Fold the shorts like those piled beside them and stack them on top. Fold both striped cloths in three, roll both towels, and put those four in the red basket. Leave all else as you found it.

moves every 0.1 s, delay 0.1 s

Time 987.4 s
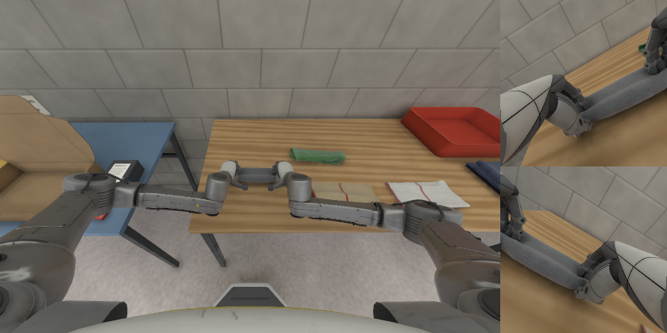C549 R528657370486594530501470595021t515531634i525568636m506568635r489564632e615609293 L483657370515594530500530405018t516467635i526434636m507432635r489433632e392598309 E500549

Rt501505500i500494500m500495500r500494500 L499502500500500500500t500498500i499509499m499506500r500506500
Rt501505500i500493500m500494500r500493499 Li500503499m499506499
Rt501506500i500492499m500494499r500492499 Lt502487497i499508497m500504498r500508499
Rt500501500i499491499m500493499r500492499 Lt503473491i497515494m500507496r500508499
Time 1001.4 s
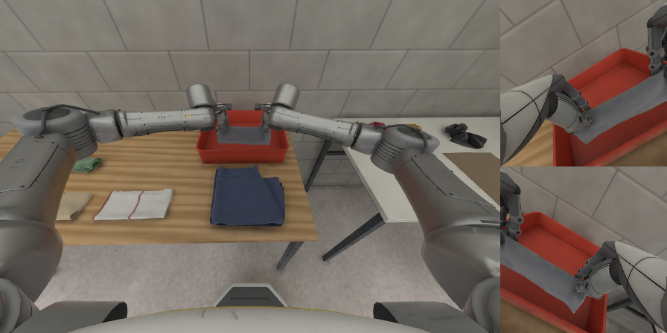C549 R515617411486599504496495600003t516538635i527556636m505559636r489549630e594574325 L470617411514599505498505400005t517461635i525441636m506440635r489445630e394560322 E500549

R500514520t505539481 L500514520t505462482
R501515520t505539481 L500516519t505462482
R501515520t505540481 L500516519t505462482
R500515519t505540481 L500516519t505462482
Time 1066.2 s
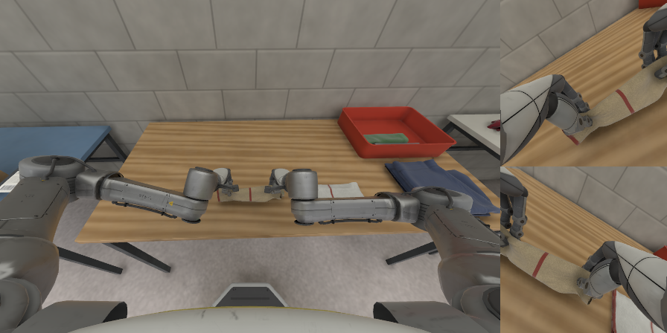C549 R522643342486599500496500600000t518548631i522564636m506563636r489557632e617600298 L478643342514599499497500400001t516464634i524447635m509447636r489449632e382583309 E500549

Rt502524488 L499496499t505462483
Rt502524488 Lt505462483
R501499500t502524488 Lt505462483
Rt502524488 Lt505462483
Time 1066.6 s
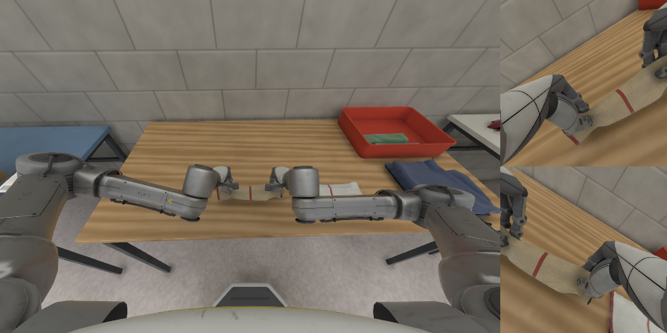C549 R522642342486599500496500600000t518548631i522564636m506563636r489557632e617599299 L478642342514599499497500400001t516464635i524447635m509447636r489449632e382581310 E500549

Rt502524488 Lt505462483
Rt502524488i500477491 Lt505462483
Rt502524488 Lt505462483i495520490
R501494503t502524488m499487494r500499499 L498494502t505462483
R500485508t502525487r500498499 L498485508501500500500t505462483
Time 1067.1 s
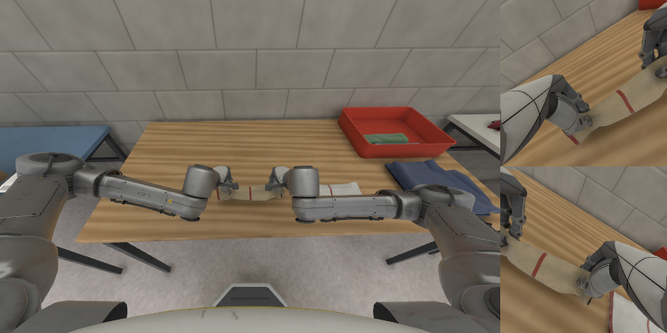C549 R522642342486599500496500600000t518548631i525563636m506563636r489557632e617599299 L478642342514599499497500400001t516464635i525448635m509447636r489449632e382581310 E500549

R499479513501500500500t502525487e499484512 L498479513t505462483
R499476515t503525487 L498476515501500500500t505462483
R499476516502501500500t503525487 L498476515502500500500t505462483
R499476515t503525487 L498476514t505462483e499480505
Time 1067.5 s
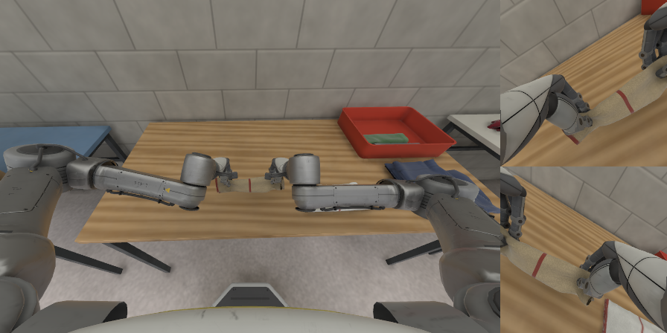C549 R521634348486599501496499600000t518548631i526563636m505563636r489556632e617594303 L477634348514599501497501400001t516465635i525448635m509447636r489449632e381576311 E500549

R499475515t503525487 L498476514t505462483
R499475515501500500500t503525487 L498475515501500500500t505462483
R500479520502500500500t503525487 L499479520502500500500t505462483
R500485529t503525487 L499485528t505462483
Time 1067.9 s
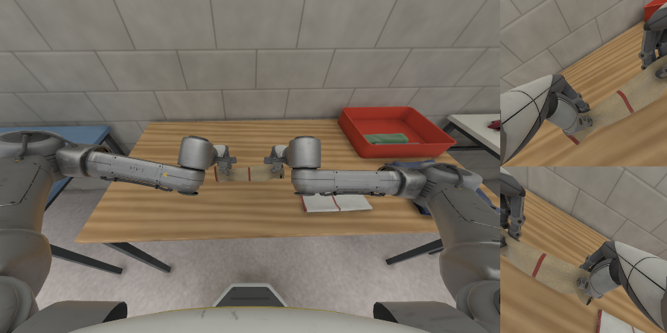C549 R521624354486599502496497600000t518548631i526563636m505563636r489556632e615588307 L477624355514599502497503400001t516465635i525448635m509447636r489449632e381568313 E500549

R501490536t503525487e495487510 L499489536t505462483e506488507
R501491539501500500500t503525487e493487511 L499491539501500500500t505462483e508489508
R501491538502500500500t503525487e492489511 L499492539t505462483e509491508
R500491538t503525487e490492510 L499492538502499500500t505462483e509494509
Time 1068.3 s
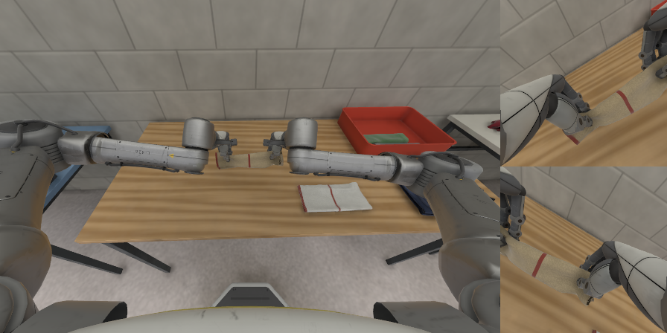C549 R521620369487599503496496600000t518548631i526563636m505563636r489556632e613583311 L477620369514599503497504400001t516465635i525448635m509447636r489449632e383563315 E500549

R500491538502501501500t503525487e489492511 L499490537t505462483
R501491538502501501500t503525487 L499490537502500500500t505462483
R501491538t503525487 L499491538t505462483
R501491538502500500500t503525487 L499491538502500500500t505462483
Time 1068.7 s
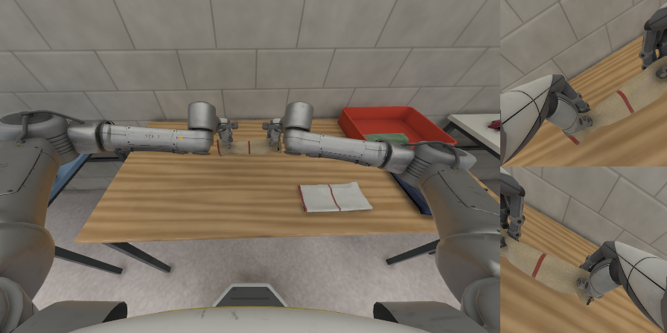C549 R521617385486599504497495600000t518548631i526563636m505563636r489556632e609579316 L477617385514599505498505400001t516465635i525448635m509447636r489449632e387560318 E500549

R500492530t503525487 L499493530t505462483
R501495515t503525487 L500496515t505462483
Rt503525487 Lt505462483
R501498499t503525487 Lt505462483
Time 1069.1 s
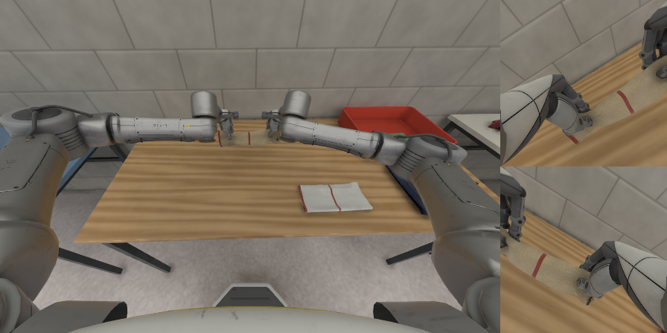C549 R521615394486599505496494600000t518548631i526563636m505563636r489556632e605576318 L477615395514599506498506400001t516465635i525448635m509447636r489449632e391559321 E500549

Rt503525487 Lt505462483
Rt503525487 Lt505462483
Rt503525487 Lt505462483
Rt503525487 Lt505462483
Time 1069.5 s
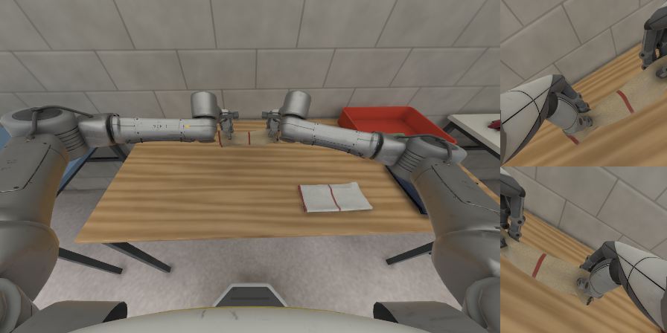C549 R521615395486599506497494600000t518548631i526563636m505563636r489556632e605577319 L477615395514599506498507400001t516465635i525448635m509447636r489449632e391559321 E500549

Rt503525487 Lt505462483
Rt503525487 Lt505462483 B500497500
Rt503525487 Lt505462483 B501492500
Rt503525487 Lt505462483 B502485500
Rt503525487 Lt505462483 B503479500
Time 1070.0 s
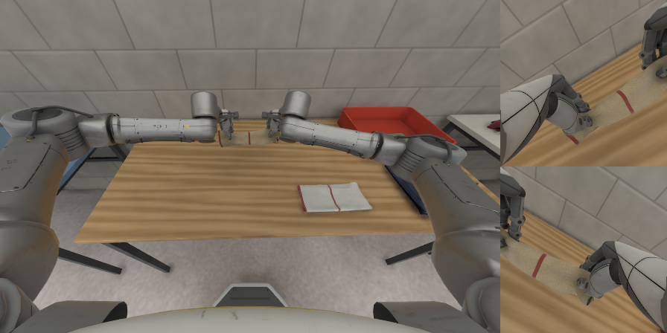C549 R521615395486599506497494600000t518548631i526563636m505563636r489556632e606577319 L477615395514599506498507400001t516465635i525448635m509447636r489449632e392559321 E500549

Rt503525487 Lt505462483 B504472500
Rt503525487 Lt505462483 B505467501
Rt503525487 Lt505462483 B506461501
Rt503525487 Lt505462483 B506456500
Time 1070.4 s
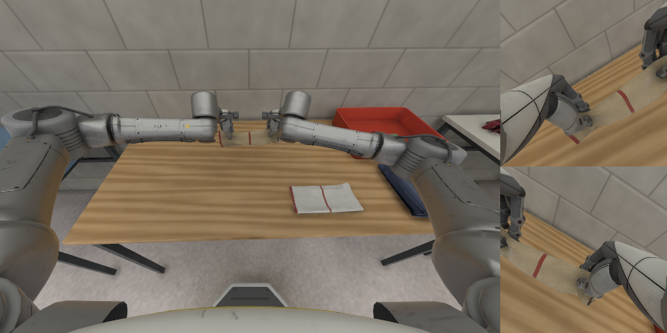C549 R521615395486599506497494600000t518548631i526563636m505563636r489556632e605577319 L477615395514599506498507400001t516465635i525448635m509447636r489449632e392559321 E500549

Rt503525487 Lt505462483 B507451500
Rt503525487 Lt505462483 B508446501
Rt503525487 Lt505462483 B509442501
Rt503525487 Lt505462483 B509437500
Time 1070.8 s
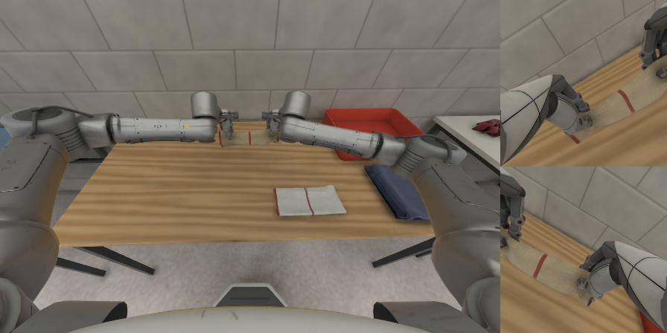C549 R521615395486599506497493600000t518548631i526563636m505563636r489556632e605577319 L477615395514599506498507400001t516465635i525448635m509447636r489449632e392559321 E500549

Rt503525487 Lt505462483 B509434500
Rt503525487 Lt505462483 B510431501
Rt503525487 Lt505462483 B510429501
Rt503525487 Lt505462483 B511427500
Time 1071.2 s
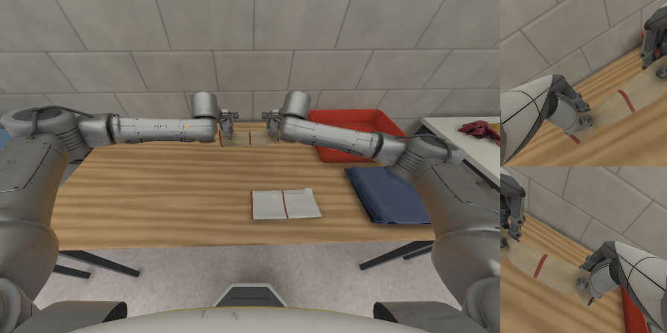C549 R521615395486599506497494600000t518548631i526563636m505563636r489556632e605577319 L477615395514599506498507400001t516465635i525448635m509447636r489449632e391559321 E500549

Rt503525487 Lt505462483 B511425500
Rt503525487 Lt505462483 B511424501
Rt503525487 Lt505462483 B511423501
Rt503525487 Lt505462483 B511423501
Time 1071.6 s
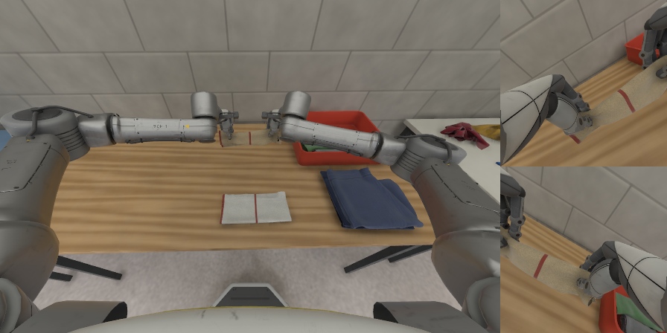C549 R521615395486599506497494600000t518548631i526563636m505563636r489556632e605577319 L477615395514599506498507400001t516465635i525448635m509447636r489449632e391559321 E500549

Rt503525487 Lt505462483 B511424500
Rt503525487 Lt505462483 B511425501
Rt503525487 Lt505462483 B511427500
Rt503525487 Lt505462483 B510428501
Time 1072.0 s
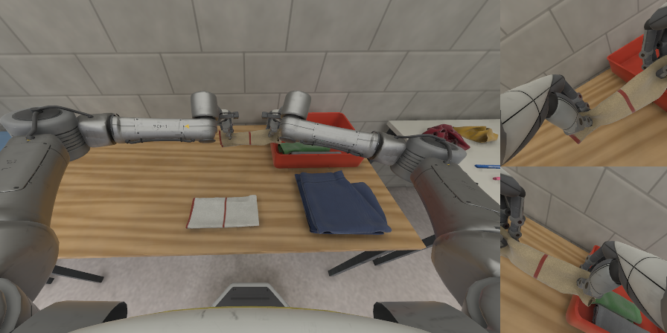C549 R521615395486599506497494600000t518548631i526563636m505563636r489556632e605577319 L477615395514599506498507400001t516465635i525448635m509447636r489449632e391559321 E500549

Rt503525487 Lt505462483 B510431500
Rt503525487 Lt505462483 B509434501
Rt503525487 Lt505462483 B509437501
Rt503525487 Lt505462483 B508442501
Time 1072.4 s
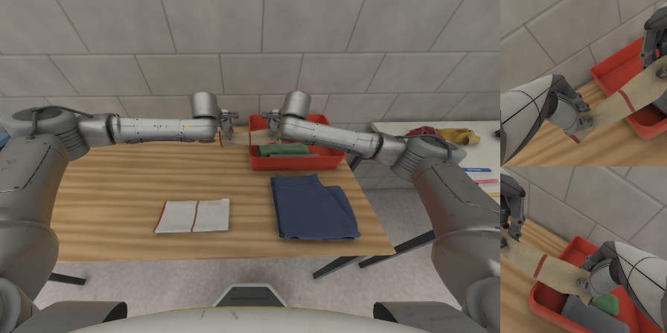C549 R521615395486599506497494600000t518548631i526563636m505563636r489556632e605577319 L477615395514599506498507400001t516465635i525448635m509447636r489449632e391559321 E500549

Rt503525487 Lt505462483 B508446500
Rt503525487 Lt505462483 B507451500
Rt503525487 Lt505462483 B507456500
Rt503525487 Lt505462483 B506461500
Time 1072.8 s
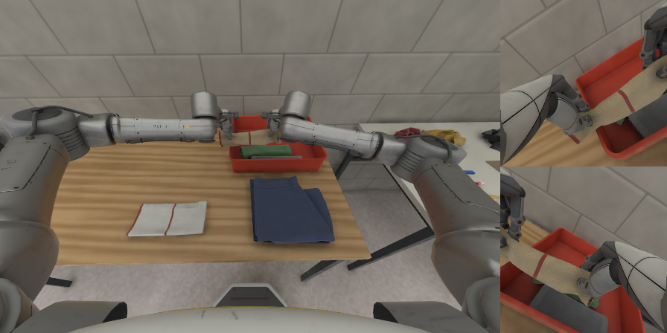C549 R520615395486599506497494600000t518548631i526563636m505563636r489556632e604577319 L477615395514599506498507400001t516465635i525448635m509447636r489449632e391559321 E500549

Rt503525487 Lt505462483 B505466500
Rt503525487 Lt505462483 B504472501
Rt503525487 Lt505462483 B503478501
Rt503525487 Lt505462483 B502485500
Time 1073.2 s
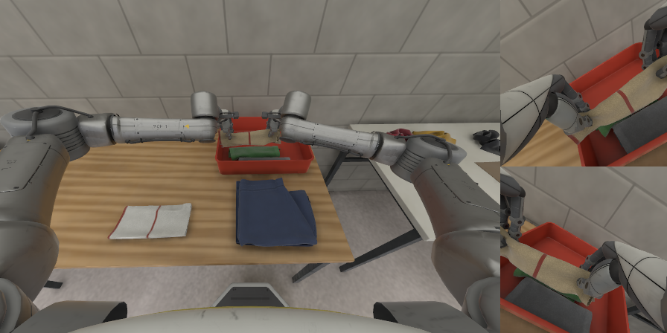C549 R520615394486599506497494600000t518548631i526563636m505563636r489556632e604577319 L477615395514599506498507400001t516465635i525448635m509447636r489449632e390559321 E500549

Rt503525487 Lt505462483 B501492500
Rt503525487 Lt505462483
Rt503525487 Lt505462483
Rt503525487 Lt505462483
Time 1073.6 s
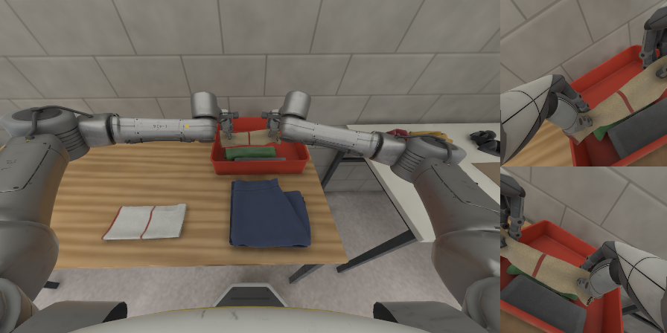C549 R520615395486599506497494600000t518548631i526563636m505563636r489556632e604577319 L476615395514599506498507400001t516465635i525448635m509447636r489449632e390559321 E500549

Rt503525487 Lt505462483
Rt503525487 Lt505462483
Rt503525487 Lt505462483
Rt503525487 Lt505462483
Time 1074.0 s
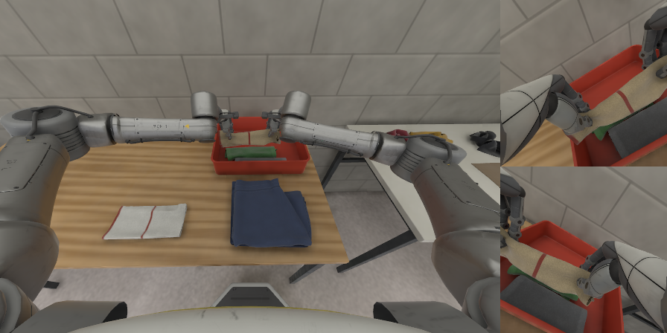C549 R521615395486599506497494600000t518548631i526563636m505563636r489556632e605577319 L477615395514599506498507400001t516465635i525448635m509447636r489449632e391559321 E500549

Rt503525487 Lt505462483
Rt503525487 Lt505462483
Rt503525487 Lt505462483
Rt503525487 L500499500t505462483
R502500509501500500500t503525487 L502499509501500500500t505462483
R504500522t503525487 L503500521502500500500t505462483
R505501530502501500500t503525487 L504501530502500500500t505462483
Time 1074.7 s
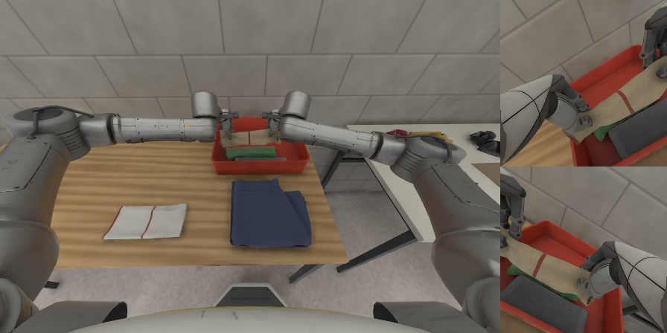C549 R521615396486599506497493600000t518548631i526563636m505563636r489556632e605577319 L477615396514599507498507400001t516465635i525448635m509447636r489449632e392560322 E500549

R505501532503501500500t503525487 L504501533502500500500t505462483
R506501532503501500500t503525487 L505500532503500500500t505462483
R506499531503501500500t503525487 L505500531t505462483e523503510
R505499531503501500500t503525487 L504500531503500500500t505462483e524502510
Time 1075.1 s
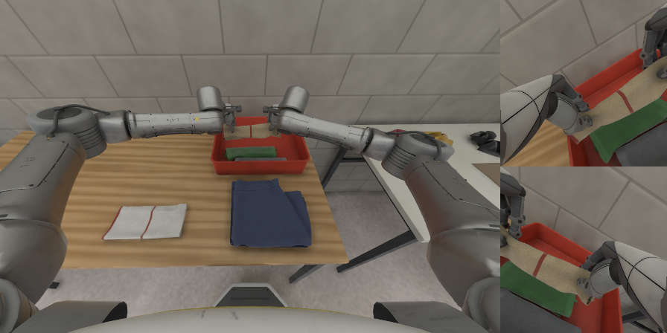C549 R523616409486599508497491600000t518548631i526563636m505563636r489556632e600576321 L479616409514599509498509400001t516465635i525448635m509447636r489449632e399561325 E500549

R505500531503501500500t503525487 L504500531503500500500t505462483e525502510
R506501531503501500500t503525487 L504500531503500500500t505462483e527505510
R506500531504501500500t503525487 L504500531503500500500t505462483e528505509
R506500531t503525487 L504499532504500500500t505462483e530504509
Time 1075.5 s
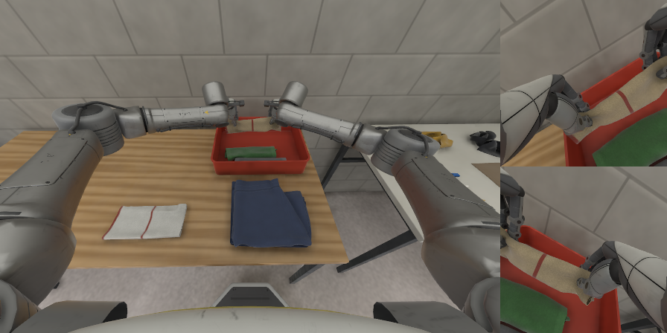C549 R525617422486598511498488599000t518548631i526563636m505563636r489556631e593576325 L481617423514598511498512401001t516465635i525448635m509447636r489449632e408562329 E500549

R506500531503501500500t503525487 L504500531t505462483
R506500531503501500500t503525487 L504501531503499500500t505462483
R506500530503501500500t503525487e471494509 L504500531503499499500t505462483
R504499521503500500500t503525487 L503499521t505462483
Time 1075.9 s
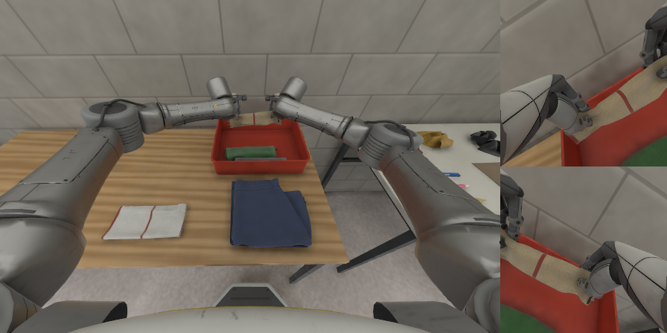C549 R527617435486598514499485599000t518548631i526563636m505563636r489556631e585574328 L483617436514598514498515401001t516464635i525448635m509447636r489449632e420562332 E500549

R502498508t503525487 L500498508502500500500t505462483
R501498500t503525487 Lt505462483
Rt503525487 Lt505462483
Rt503525487 Lt505462483
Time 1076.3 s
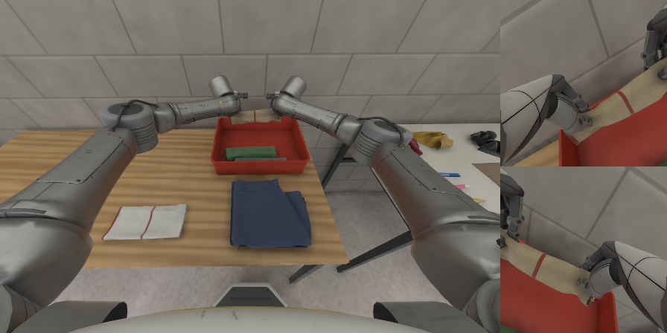C549 R528618441485598516499483599000t518548631i526563636m505563636r489556631e580573329 L484618442515598516498517401001t516464635i525448635m509447636r489449632e427563333 E500549

Rt503525487 Lt505462483
Rt503525487 Lt505462483
Rt503525487 Lt505462483
R500500498t503525487 L499500497t505462483
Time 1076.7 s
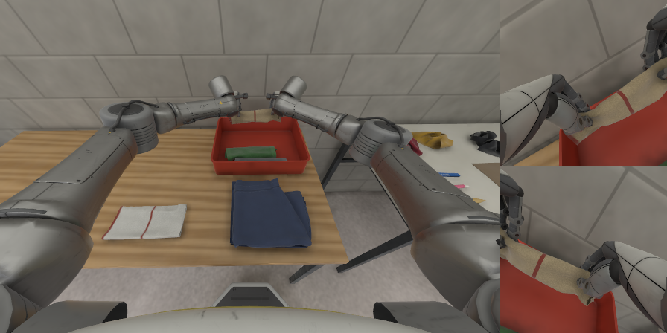C549 R528618441486598517499483599000t518548631i526563636m505563636r489556631e580573329 L484618442515598517498517401001t516464635i525448635m509447636r489449632e427563333 E500549

R500505498t503525487e494507501 L499505497t505462483e506508501
R500514498t503525487e494515501 L499514498t505462483e506517501
R501523498t503525487e494523501 L499523498t505462483e507525501
R501525499t503525487e494524501 L499525499t505462483e507525500
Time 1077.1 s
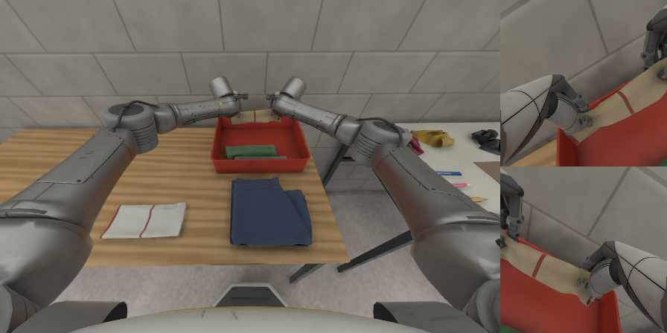C549 R528618441486598517499483599000t518548631i526563636m505563636r489556631e580572330 L484618442515597517498517402001t516464635i525448635m509447636r489449632e427563333 E500549

R500523499t503525487e494523501 L499524498t505462483e506525500
R500522498t503525487e494523501 L499521498t505462483e506525500
R501519498t503525487e495522501 L499519497t505462483e506523500
R501517498t503525487e495520501 L499516498t505462483e506520501
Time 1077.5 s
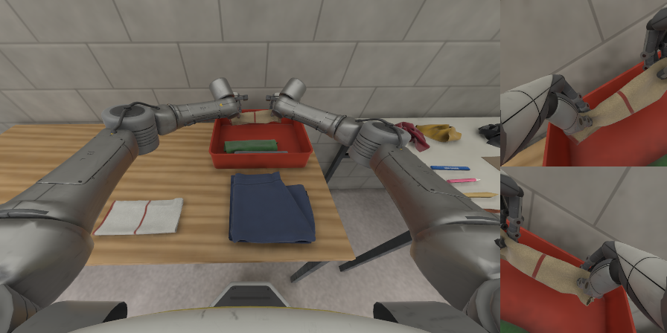C549 R528619441486597517499483599000t518548631i526563636m505563636r489556631e580573329 L484619442515598517498517401001t516464635i525448635m509447636r489449632e427564333 E500549

R501512498t503525487e496516502 L499512498t505462483e504517501
Rt503525487 Lt505462483
Rt503525487 Lt505462483
Rt503525487 Lt505462483
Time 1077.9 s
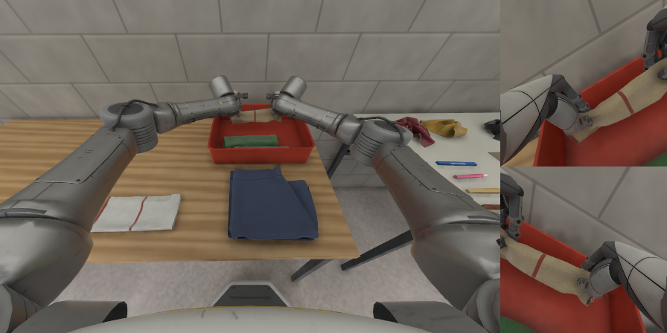C549 R528618441486598517499483599000t518548631i526563636m505563636r489556631e581573329 L484617442515597517498517402001t516464635i525448635m509447636r489449632e427563333 E500549

Rt503525487 Lt505462483
Rt503525487 Lt505462483
Rt503525487 Lt505462483
Rt503525487 Lt505462483
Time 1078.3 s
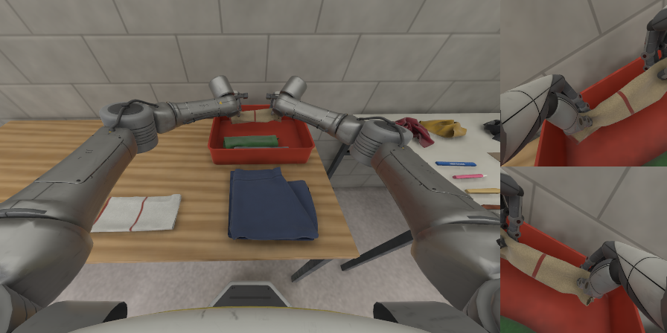C549 R528618441486598517499483599000t518548631i526563636m505563636r489556631e580573330 L484617442515597517498517402001t516464635i525448635m509447636r489449632e427563333 E500549

R500500499t503525487 L499501498t505462483
R500504500t503525487 L499505499t505462483
R500509501500501500500t503525487 L499509501t505462483
R501511502t503525487 L498511501t505462483
R501511502t503525487 L499511501t505462483
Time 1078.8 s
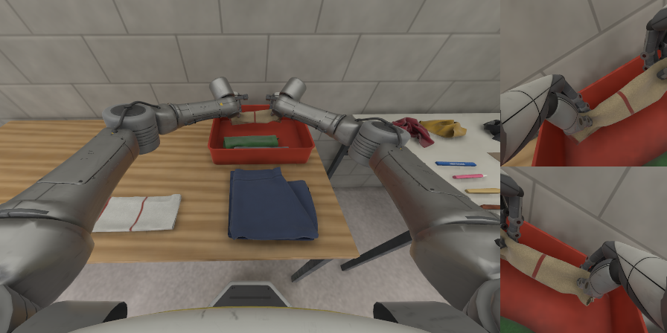C549 R527620442486598517499483599000t518548631i526563636m505563636r489556631e579574330 L484620443515598517498517401001t516464635i525448635m509447636r489449632e428565333 E500549

R500510502t503525487 L498511501t505462483
R501510502t503525487 L499511501t505462483
R501510501t503525487 L498511501t505462483
R501510500t503525487 L498510500500500501500t505462483
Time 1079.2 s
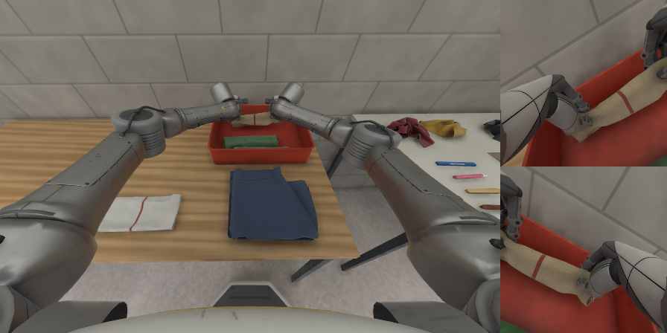C549 R527624443485598517500483599000t518548631i526563636m505563636r489556631e576576330 L484624444515598517498517401001t516464635i525448635m509447636r489449632e431568333 E500549

R501508497499500499500t503525487 L499508496499500501500t505462483
R501505494498500499500t503525487 L499505493498500501500t505462483
R500503492498500500500t503525487 L498504491498500500500t505462483
R500504491498500500500t503525487 L498503491498500500500t505462483
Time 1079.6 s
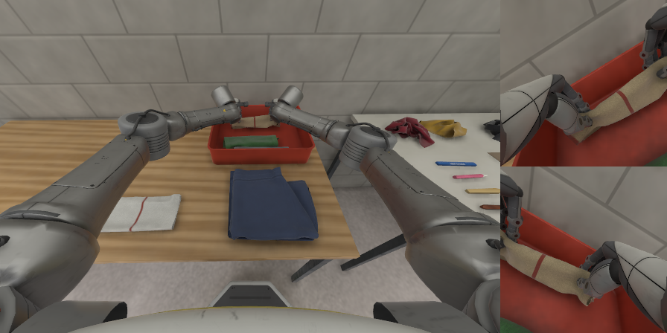C549 R528628443486598515500484599000t518548631i526563636m505563636r489556631e575577329 L484628444514598515498515401001t516464635i525448635m509447636r489449632e433569332 E500549

R501504492498500500500t503525487 L498504492498500500500t505462483
R501504492498500500500t503525487 L499504492497501500500t505462483
R501504492497500500500t503525487 L499504492497501500500t505462483
R501504492497500500500t503525487 L498504491497500500500t505462483
